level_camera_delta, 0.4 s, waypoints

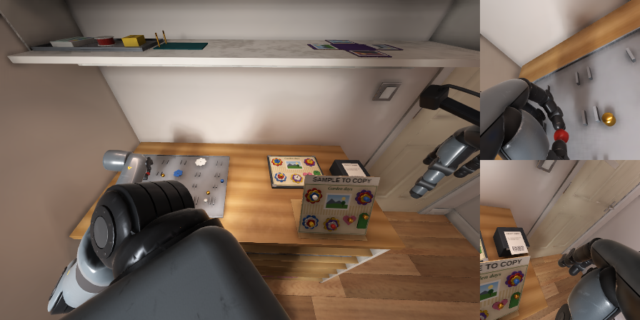R 360 234 197, 0 100 0, 81 0 59, 96, tips 17 -13 122, 29 106 123, 6 107 125, -18 107 121. L -442 585 497, -1 100 -1, 33 -1 -94, 3, tips 17 -31 107, 25 -58 109, 6 -44 69, -13 -40 61. Base. Head 54 44. Camera 624, 0 70 71, 100 0 0

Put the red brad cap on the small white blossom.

R500500500 L593491502500527500497t501496499i500504498m500500496r500499497 B500500500
